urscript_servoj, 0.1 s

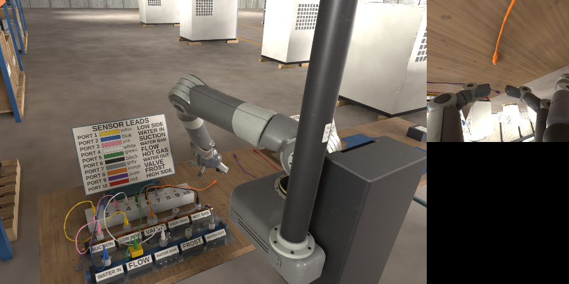R joints -26 77 -37 90 21 4 -31, 730 -144 93, 39 -47 -79, 85 52 11, 26, tips 0 -26 158, 30 123 159, 0 23 160, -30 120 161. Torso joints 983. Base. Camera -367 541 898, 76 -47 -45, -51 -86 3
servoj([-0.4595, 1.3372, -0.6525, 1.5652, 0.3604, 0.0615, -0.5339])
rq_move(212)
set_thumb([0.000, -0.026, 0.158])
set_index([0.030, 0.123, 0.159])
set_middle([0.000, 0.023, 0.160])
set_ring([-0.030, 0.120, 0.161])
set_torso([0.983])
set_base([0.000, 0.000, 0.0000])

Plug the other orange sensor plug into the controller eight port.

servoj([-0.4511, 1.3600, -0.6435, 1.5575, 0.3747, 0.0153, -0.5182])
rq_move(213)
set_index([0.030, 0.125, 0.157])
set_ring([-0.030, 0.124, 0.157])
